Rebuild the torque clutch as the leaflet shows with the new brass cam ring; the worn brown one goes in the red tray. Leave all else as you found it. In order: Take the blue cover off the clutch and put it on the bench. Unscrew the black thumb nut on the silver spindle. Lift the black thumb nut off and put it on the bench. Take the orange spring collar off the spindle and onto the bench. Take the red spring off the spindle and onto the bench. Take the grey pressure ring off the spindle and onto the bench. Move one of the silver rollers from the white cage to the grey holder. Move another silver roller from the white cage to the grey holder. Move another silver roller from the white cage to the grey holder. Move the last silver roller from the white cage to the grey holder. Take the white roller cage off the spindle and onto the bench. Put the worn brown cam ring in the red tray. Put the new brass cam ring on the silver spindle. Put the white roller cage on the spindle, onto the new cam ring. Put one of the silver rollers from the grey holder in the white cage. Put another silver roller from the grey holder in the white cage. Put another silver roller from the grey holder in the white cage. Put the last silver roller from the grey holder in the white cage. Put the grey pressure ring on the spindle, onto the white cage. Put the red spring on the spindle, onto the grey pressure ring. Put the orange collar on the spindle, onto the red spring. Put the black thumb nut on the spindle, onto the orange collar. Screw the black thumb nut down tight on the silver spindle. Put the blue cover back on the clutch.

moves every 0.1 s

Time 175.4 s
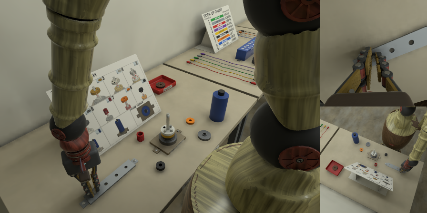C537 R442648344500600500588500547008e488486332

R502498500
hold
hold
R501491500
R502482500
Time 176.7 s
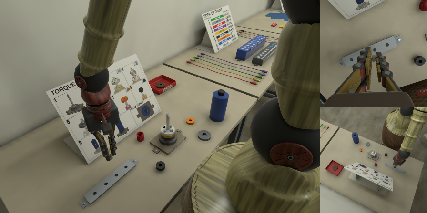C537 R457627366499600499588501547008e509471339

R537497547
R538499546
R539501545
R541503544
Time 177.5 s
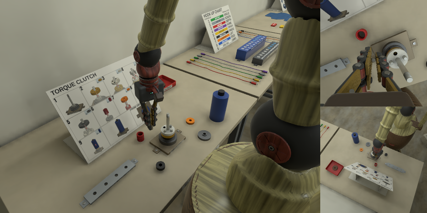C537 R489629402499600499588501547008e524472357

R535504517
R524502506
R511501500
hold
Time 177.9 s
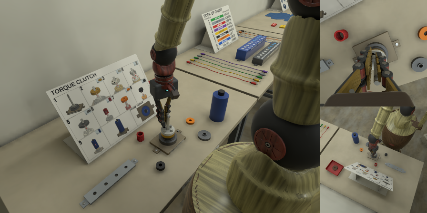C537 R500630407499600500588500547008e528472360

R500499499
hold
hold
R501499499
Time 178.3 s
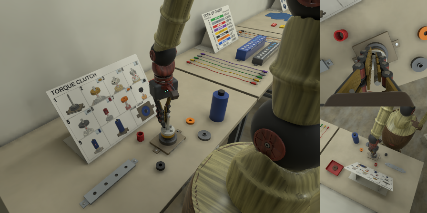C537 R500630407500600500588500547008e528472360

R500500498
R500501498
R500502499
R501503500
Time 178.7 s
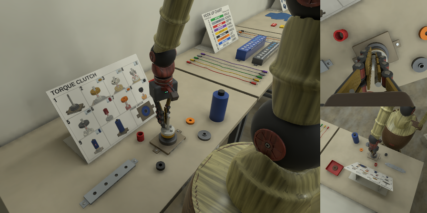C537 R499631406500600500588500547008e527473360

R501504500
R501504499
R501506499
R500499500500500500506
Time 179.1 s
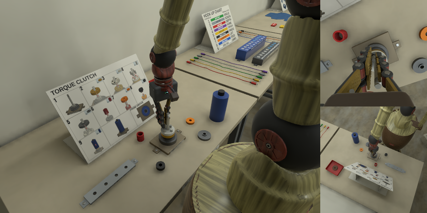C537 R499632407500600500588500547008e527473361

hold
hold
hold
hold
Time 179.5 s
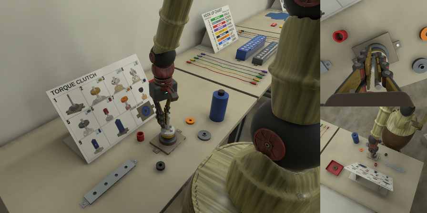C537 R499632407500600500588500547009e527473361

hold
R501498499500500500490
R501500499
R501503499
R501505499
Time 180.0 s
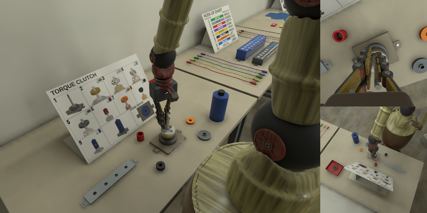C537 R499633407500600500588500547009e527474361

R501504499
hold
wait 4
R501498499500500500514
R501498499500500500510
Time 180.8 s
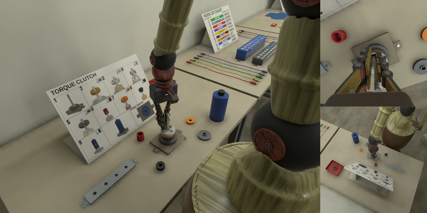C537 R499634407500600500588500547008e526474362

hold
hold
hold
hold
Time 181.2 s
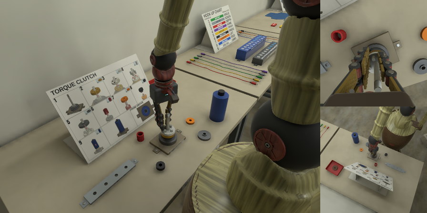C537 R500634407500600500588500547019e526474362

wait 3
R500499499
hold
R500499499
hold
hold
R500492499
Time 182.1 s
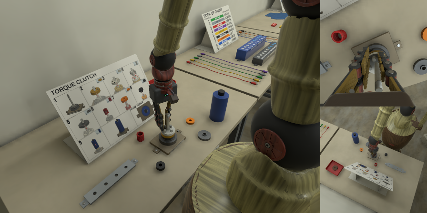C537 R499634407500600500588500547019e526474362

R500483499
R501469499500499500500
R502458499500498500500
R502449500500496500500
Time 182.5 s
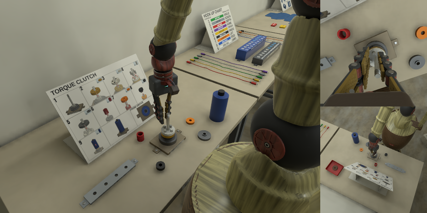C537 R499623406500600500588500548019e531468355

R504448500500494500540
R510456500499494500540
R516469500499494500540
R525487501499493499540
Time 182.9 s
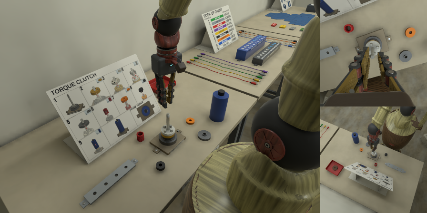C537 R503605407499600500583500555019e538460344

R533503501500492499540
R538520502500493499540
R540530502500493500540
R540537501500493500538
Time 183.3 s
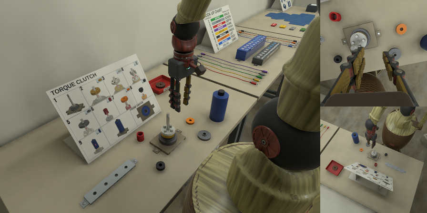C537 R518612408499600500577501564045e542462347

R539539501500493499500
R537541500501493499500
R535542500501493499500
R532540500501494499500
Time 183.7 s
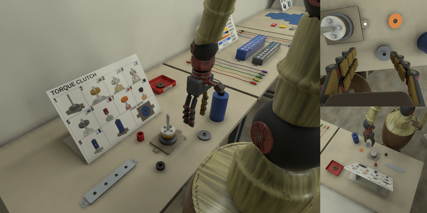C537 R533630408499600499570501571074e545469359

R528536500501494499500
R521527500501496499500
R513516499501497499500
R506506499
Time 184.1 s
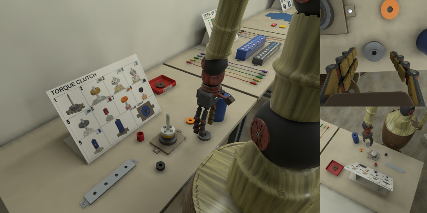C537 R542642409500600499565501576074e548476369

hold
hold
R500499499
hold
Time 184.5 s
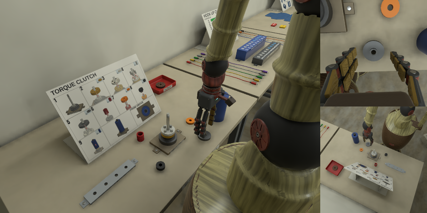C537 R542642409500600500565500576074e548477369

hold
R500504499
R501510499
R501515498
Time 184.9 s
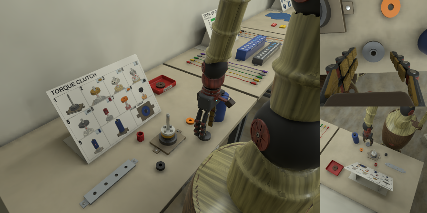C537 R542645409500600500565500576074e547479371

R500516499500500500487
R500512499
R500506498
R500501499
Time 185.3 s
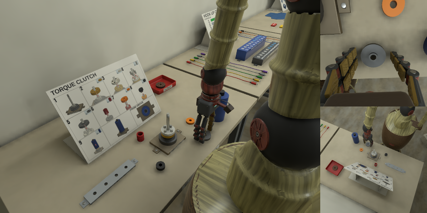C537 R542650409500600499565500576074e547483375

hold
hold
R500499499500500500485
hold
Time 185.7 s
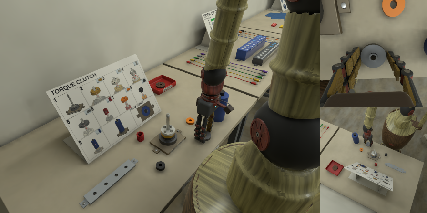C537 R542651409500600500565500576058e547483376

hold
hold
hold
hold
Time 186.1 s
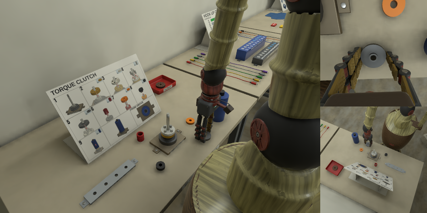C537 R542651409500600500565500576054e547483376

hold
hold
R500492499
R500483499
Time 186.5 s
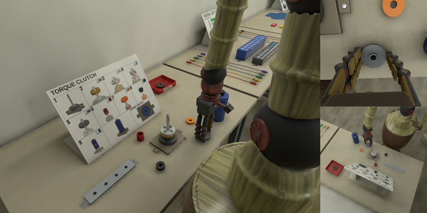C537 R542649409500600500565500576054e547482375

R500468499
R500456498
R496448498500500500490
R491447497
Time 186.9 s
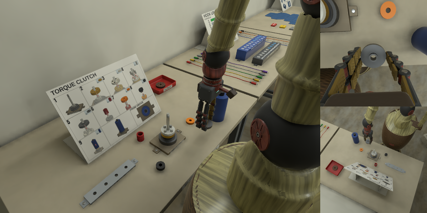C537 R541631408500600500565500576054e548471362

R482452496
R473457496
R463464494
R456469492500500501500
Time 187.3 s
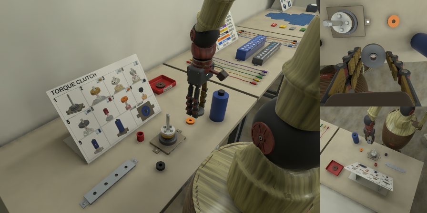C537 R529615407501600500565499576054e546462348

R451476490
R449482491
R452491491
R459499493
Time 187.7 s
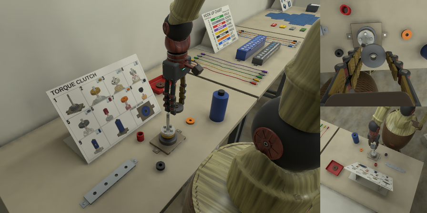C537 R509609403501600501565499576054e540460343

R474506495
R488508497
R497506498
hold
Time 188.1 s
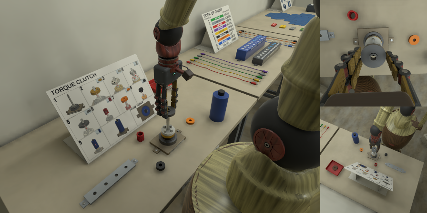C537 R504612402500600500565500576054e537462345

hold
hold
hold
R500500500
R501502500
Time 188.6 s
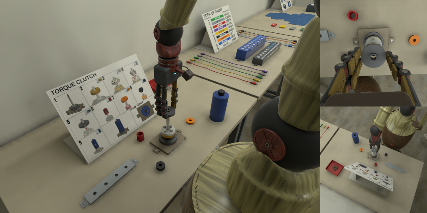C537 R503613402500600500565500576054e537462345

R501504499
R501504499
R501502499
hold
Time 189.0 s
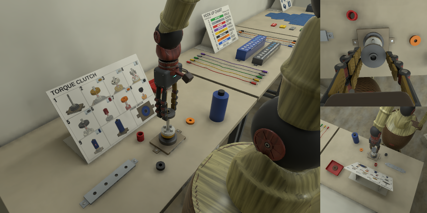C537 R504615402500600500565500576054e536463347

hold
R501504499
R500512499
R500523499
